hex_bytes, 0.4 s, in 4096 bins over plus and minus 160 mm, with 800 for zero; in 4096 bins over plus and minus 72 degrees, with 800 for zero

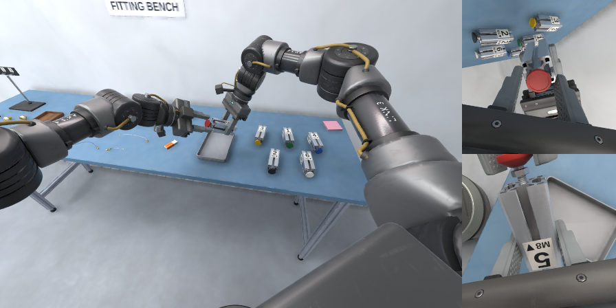R -24 417 583, -43 89 -12, -45 -10 89, 40. L -86 372 548, 75 50 43, -16 -49 86, 40. Camera 1397, 0 69 72, 100 0 0

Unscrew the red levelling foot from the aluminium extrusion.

800800800800800800FF28058048007FE7FD4B7D16
